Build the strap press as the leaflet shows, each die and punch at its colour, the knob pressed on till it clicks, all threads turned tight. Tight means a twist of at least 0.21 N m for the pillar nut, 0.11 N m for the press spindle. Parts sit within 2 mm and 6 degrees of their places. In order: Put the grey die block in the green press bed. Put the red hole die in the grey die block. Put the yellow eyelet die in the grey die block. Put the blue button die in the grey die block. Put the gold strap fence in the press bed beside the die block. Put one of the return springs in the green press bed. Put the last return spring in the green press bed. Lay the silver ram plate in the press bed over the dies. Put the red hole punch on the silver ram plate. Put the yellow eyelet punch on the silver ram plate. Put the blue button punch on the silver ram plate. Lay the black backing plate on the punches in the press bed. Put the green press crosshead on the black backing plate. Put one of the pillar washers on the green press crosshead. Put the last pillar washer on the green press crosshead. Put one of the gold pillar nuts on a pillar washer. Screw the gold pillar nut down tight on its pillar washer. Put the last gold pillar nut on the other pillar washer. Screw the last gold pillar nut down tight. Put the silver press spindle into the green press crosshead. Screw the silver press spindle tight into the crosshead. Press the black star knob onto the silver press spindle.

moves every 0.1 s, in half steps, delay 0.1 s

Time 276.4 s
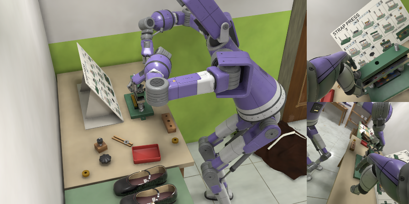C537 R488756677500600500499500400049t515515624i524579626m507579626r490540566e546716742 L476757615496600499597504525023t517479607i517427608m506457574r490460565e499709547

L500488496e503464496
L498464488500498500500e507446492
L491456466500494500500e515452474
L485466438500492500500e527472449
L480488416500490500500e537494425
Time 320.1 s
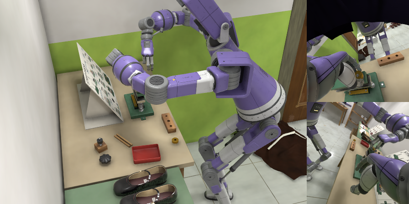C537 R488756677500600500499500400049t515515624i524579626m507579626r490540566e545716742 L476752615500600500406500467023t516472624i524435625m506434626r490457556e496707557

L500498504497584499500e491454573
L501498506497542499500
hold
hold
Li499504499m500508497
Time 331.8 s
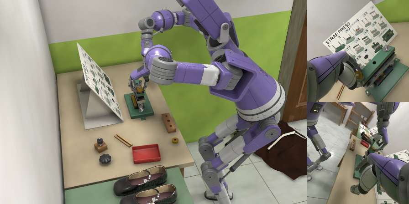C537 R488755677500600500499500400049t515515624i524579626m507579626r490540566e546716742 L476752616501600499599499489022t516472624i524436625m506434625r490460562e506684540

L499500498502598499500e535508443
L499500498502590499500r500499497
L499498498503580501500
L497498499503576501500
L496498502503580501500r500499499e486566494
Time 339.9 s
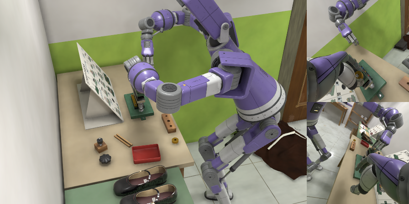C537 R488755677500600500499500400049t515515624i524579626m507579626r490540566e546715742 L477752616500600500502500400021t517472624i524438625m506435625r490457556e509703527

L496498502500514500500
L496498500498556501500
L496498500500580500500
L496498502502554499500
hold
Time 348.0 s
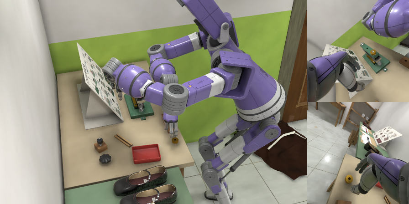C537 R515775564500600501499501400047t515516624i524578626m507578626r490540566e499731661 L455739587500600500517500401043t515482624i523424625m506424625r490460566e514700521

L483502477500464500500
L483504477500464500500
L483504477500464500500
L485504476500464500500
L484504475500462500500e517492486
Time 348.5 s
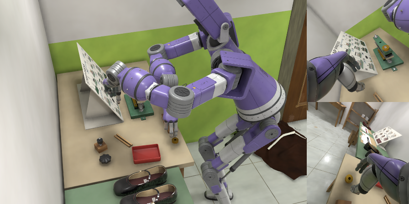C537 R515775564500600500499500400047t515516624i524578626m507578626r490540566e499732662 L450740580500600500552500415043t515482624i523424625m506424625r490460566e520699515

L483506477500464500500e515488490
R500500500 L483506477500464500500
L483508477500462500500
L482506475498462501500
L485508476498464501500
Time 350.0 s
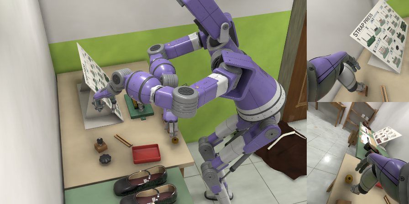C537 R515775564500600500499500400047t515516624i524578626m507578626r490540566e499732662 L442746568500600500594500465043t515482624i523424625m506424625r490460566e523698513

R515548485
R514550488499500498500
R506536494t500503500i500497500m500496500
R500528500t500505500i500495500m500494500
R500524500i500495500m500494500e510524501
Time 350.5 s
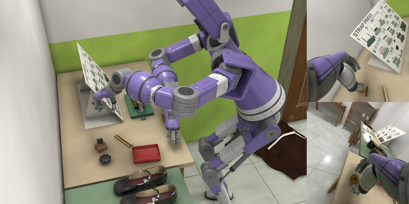C537 R517785562501600500499500400042t515518624i524575626m507575626r490540566e502738660 L442746568500600500593500464043t515482624i523424625m506424625r490460566e523698513

R500516500t500504500i500494500m500494500e510526501
Rt500504500i500494500m500494500e507520501 Le502492499
Rt500504500i500494500m500494500
Rt500504500i500494500m500494500
Rt499504500i500494500m500494500
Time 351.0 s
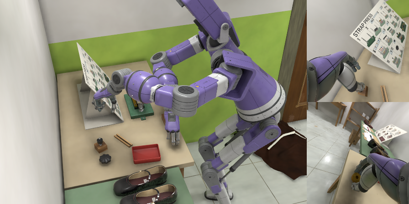C537 R517787562500600500499500400028t516524624i524567626m507566626r490540566e503742660 L442746568500600500593500465043t515482624i523424625m506424625r490460566e523697513

Rt499505500i500494500m500494500
Rt500504499i499498499m500498499
Rt501511497i499496498m499496497r500500498
Rt502517495i498493497m499493496r500500497
Rt502518495m499492496
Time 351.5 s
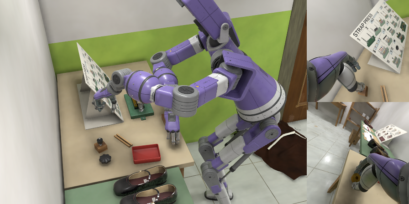C537 R517787562500600500499500400024t515526624i524565625m506564625r490540564e503742660 L442746568500600500593500464043t515482624i523424625m506424625r490460566e523697513

R500498500i499490498m500491497r500500497
R500486500r500500497
R499470503i499490497
R494446510r500500497
R488428520500502500500
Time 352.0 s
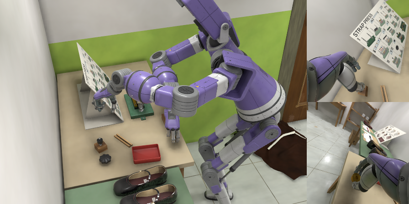C537 R517783563500600500499500400023t515526624i524564626m506563625r490540561e503741660 L442746568500600500593500464043t515482624i523424625m506424625r490460566e523697513

R477418537500504500500
R468420554500506500500r500501497
R461430567502506499500
R457436576502506499500
R452444580500506500500m499492497r500501499
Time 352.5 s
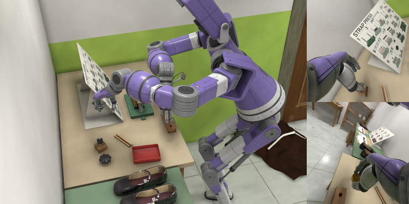C537 R508761578500600500494500400023t515526624i524564625m506563625r490541556e498729674 L442746568500600500593500464043t515482624i523424625m506424625r490460566e523697513

R453452582500506500500
R451456586502508499500e509470579
R449460587502508499500e514470581
R447464588502508499500
R448470589502508499500
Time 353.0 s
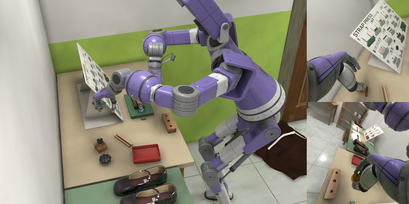C537 R495750600500600500487500401023t515526624i524564625m506563625r490542556e502723696 L442746568500600500593500464043t515482624i523424625m506424625r490460566e523696513

R446472590500508500500
R448476589501506502500
R447478592503508501500
R448482589502508499500
R446486590502508499500
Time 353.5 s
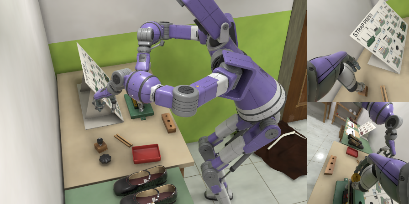C537 R483744622500600500481500402023t515526624i524564625m506563625r490542556e508721710 L442746568500600500593500464043t515482624i523424625m506424625r490460566e523696513

R446490593500508500500e532486546
R448496589500508500500
R452502583502508499500
R463512566502506499500
R477520542
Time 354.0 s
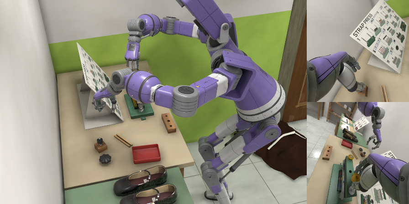C537 R469743647501600500474500403023t515526624i524564625m506563625r490542556e518719723 L442746568500600500593500464043t515482624i523424625m506424625r490460566e523697513

R490514519
R496504505501502502500
hold
hold
hold
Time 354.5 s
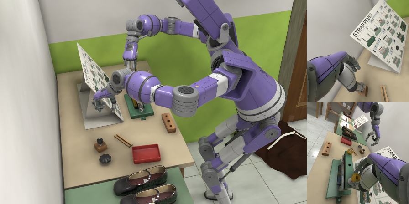C537 R467745650500600500473500404023t515526624i524564625m506563625r490542556e519720724 L442746568500600500593500465043t515482624i523424625m506424625r490460566e523697513

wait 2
R502502499
R502506499
R500510500
R500510500
R500510500
R500508500
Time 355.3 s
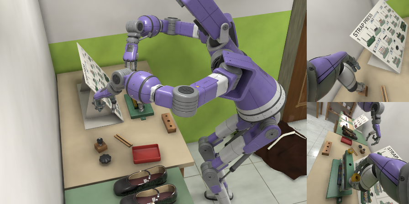C537 R467747649500600500473500404023t515526624i524564625m506563625r490542556e519721724 L442746568500600500593500464043t515482624i523424625m506424625r490460566e523697513

hold
R500502500
hold
hold
hold
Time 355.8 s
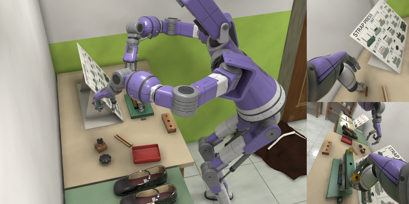C537 R467748649500600500473500404023t515526624i524564625m506563625r490542556e520722724 L442746568500600500593500464043t515482624i523424625m506424625r490460566e523697513

R500504500i498490497m501493497r500501500
R500508500
R500510500
R500508500499506498500
R500506500500540500500
R503502501500576500500
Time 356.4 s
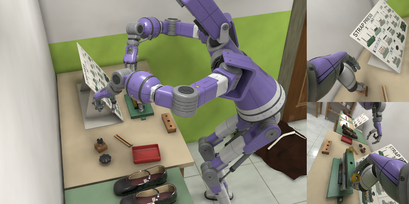C537 R467750649501600500468500405023t515525624i524564625m507563625r490543556e521722726 L442746568500600500593500465043t515482624i523424625m506424625r490460566e523697513

R503500501500594500500
R502500499500598500500
R502500499500600500500t505517495
R502500499500598500500e469494471
R502500499500600500500
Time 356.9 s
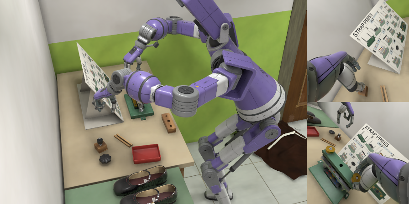C537 R467750650501600500407500462023t513526624i524564625m507563625r490543556e520721725 L442746568500600500593500465043t515482624i523424625m506424625r490460566e523697513

R502500499500598500500
R503500496500600500500e442476431
R503500496502598499500e443438428
R503500496502596499500t506517496m499492497e449420427
R503500496502596499500e458416427
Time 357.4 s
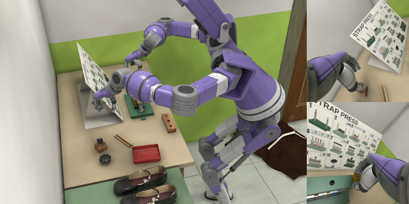C537 R468750650500600499413500549023t514526624i524564625m507564625r490543556e507711709 L442746568500600499593500464043t515482624i523424625m506424625r490460566e523696513

R501500497502598499500e467406422
R500500496501594497500e477414424 Le500500500
R500500496501558497500
R499500498502522499500e495484478
R499500498
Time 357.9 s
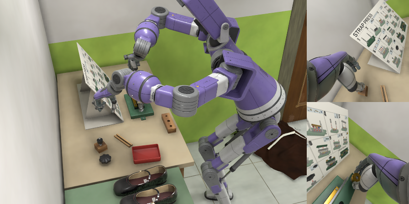C537 R468750650499600500465500594023t515527624i524565625m506564625r490543556e502696696 L442746568500600500593500465043t515482624i523424625m506424625r490460566e523696513

hold
Rt504513497i498492498m500494498
Rt501504499i499497499m500498499e500494496
Rt500499500i500501500m500501500
Rt500499500m500501500e502490499
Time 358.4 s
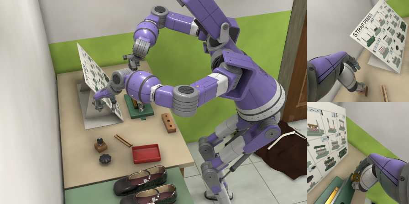C537 R468750650499600500467499594025t515525624i524566626m506564625r490543556e502694695 L442746568500600500593500465043t515482624i523424625m506424625r490460566e523697513

Rt500498500i500502500m500502500
Rt500498500i500502500m500502500
Rt501494500i500507500m500507500r500499501
Rm500509499r500499505
Rt500497500r500497507
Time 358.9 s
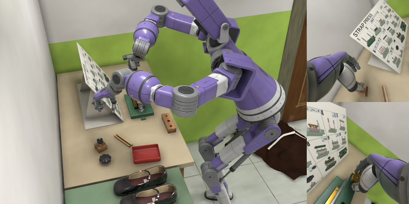C537 R468750650499600500467500594037t515520624i524572626m506572625r490542557e502693695 L442746568500600500593500465043t515482624i523424625m506424625r490460566e523697513

Rm500503500r500498507
Rr500499505
Rr500500503
R499500498500492500500m500499500e504480500
R499500498500456500500r500500501e521442514
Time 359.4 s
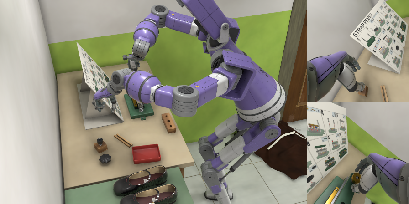C537 R468750650499600500465500594040t515519624i524574626m506575625r490540565e502692695 L442746568500600500593500465043t515482624i523424625m506424625r490460566e523696513

R500500500500416500500e536440546
R502500504500394500500
R501500502500390500500
R501500502500388500500
R500498500500390500500
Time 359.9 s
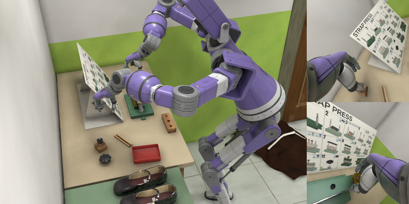C537 R468750650500600500405500530039t515519624i524574626m506574625r490540566e513687713 L442746568500600500593500464043t515482624i523424625m506424625r490460566e523696513

R500498500498390501500e562530585
R499500503497392499500
R499500503497400499500
R498500501498408501500e527518529
R496500502498414501500
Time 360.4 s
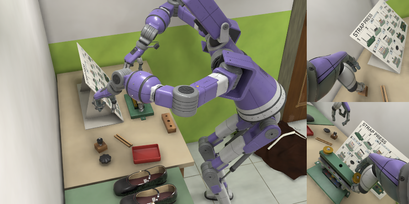C537 R468751650500600501420501440039t515519624i524574626m506574625r490540566e525693728 L442746568500600500593500464043t515482624i523424625m506424625r490460566e523696513

R496500502498418501500
R498500501497418499500e482550496
R498500501499410498500e467562481
R498502501499400498500
R500502500500390500500
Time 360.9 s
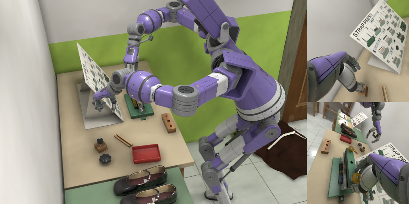C537 R468751650501600500489500401039t515519624i524574626m506574625r490540566e520704725 L442746568500600500593500465043t515482624i523424625m506424625r490460566e523697513

R500500500500390500500t500501500i500498500m500499500
R500502500500388500500t500505500i500494500m500495500e435508417
R499502498502388499500 L500500500
R500500500502422499500i500494500m500495500
R502500499502464499500t500503500i500494500m500495500
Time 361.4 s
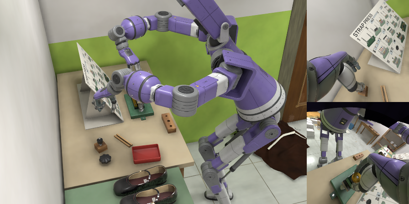C537 R468750650500600499573499432030t515523624i524568626m506569625r490540566e505707707 L442746568500600500593500465043t515482624i523424625m506424625r490460566e523696513

Rt500499500i500494500m500495500
Ri500499500m500495500
R498502501503532501500m500498500e514494526
R498502501503576501500t501506499i499495499m500498499
R499500503500604500500t501513498i499491498m500495498r500500497
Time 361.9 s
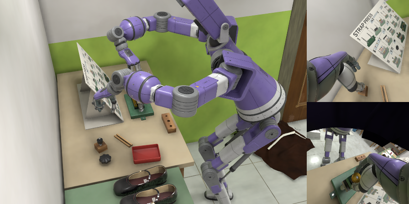C537 R468751650500600501556501417027t515523624i524565626m506566626r490540566e508707712 L442746568500600500593500465043t515482624i523424625m506424625r490460566e523697513

R499498503498610501500t502518496i498489497m500492497e562486580
R499498503498612501500m500491496r500500497
R499498503498608501500t502515496r500500497
R499498503498602501500
R499498503498594501500i498489496r500500497e534470525
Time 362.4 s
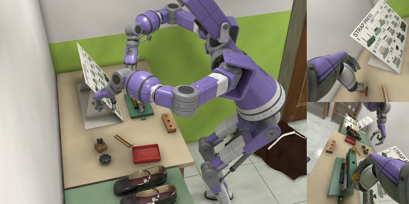C537 R468751650501600501463501407023t515527624i524564626m507566625r490540561e523702728 L442746568500600500593500465043t515482624i523424625m506424625r490460566e523696513

R499498503498592501500r500501497
R501498502498588501500
R501498502498590501500r500501497
R501498502500596500500
R500498500501602502500
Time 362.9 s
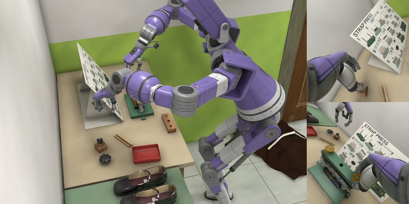C537 R468751650501600500406501465023t515527624i524565626m507566625r490542557e523697727 L442746568500600500593500465043t515482624i523424625m506424625r490460566e523696513

R500498500501608502500r500501499
R500498500501612502500e437478420
R500498500501612502500
R502498499503614501500e444474405
R502498499502610499500e460450401
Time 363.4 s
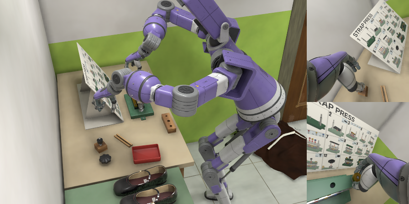C537 R468751650500600499420501560023t515527624i524564625m507566625r490543556e508692707 L442746568500600500593500465043t515482624i523424625m506424625r490460566e523696513

R504498498502612499500e474428393
R504498498503584501500e489442420
R501496497503540501500
hold
R502498499500502500500
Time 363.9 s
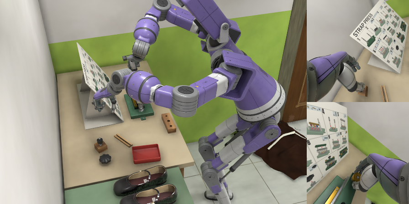C537 R468751650500600500466500594023t515527624i524564625m507566625r490543556e504682692 L442746568500600500593500464043t515482624i523424625m506424625r490460566e523696513

hold
Rt502514496i499490497
Rt501507499i499495499m500496499
Rt500499500i499500500m500501500
Ri499501500
Rt500498500i500501500m500501500
Rt500498500i500501500m500502500
Rt500497500i500503500m500503500
Rt500495500i500508499m500506499r500499504
